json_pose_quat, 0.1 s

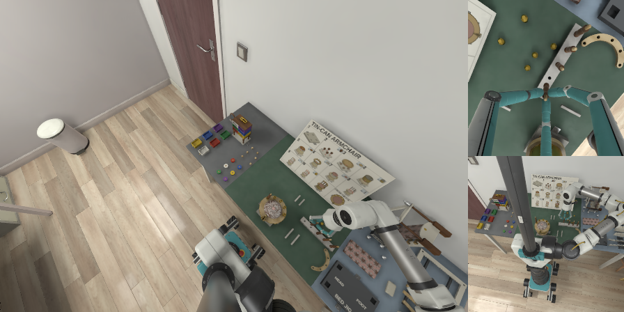R 452 -173 907, 0 0 -100, -100 0 0, 8, tips 0 -11 199, 9 5 198, -8 5 198. Base. Camera 111 37 1775, 30 34 -89, 74 -68 -1
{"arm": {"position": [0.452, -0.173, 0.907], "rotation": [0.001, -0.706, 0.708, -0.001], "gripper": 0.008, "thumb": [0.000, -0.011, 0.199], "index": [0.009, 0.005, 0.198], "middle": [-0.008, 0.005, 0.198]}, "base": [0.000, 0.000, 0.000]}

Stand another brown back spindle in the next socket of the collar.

{"arm": {"position": [0.461, -0.125, 0.937], "rotation": [-0.004, -0.687, 0.727, 0.004], "gripper": 0.000, "thumb": [0.000, -0.007, 0.197], "index": [0.003, 0.002, 0.196], "middle": [-0.002, 0.001, 0.196]}}
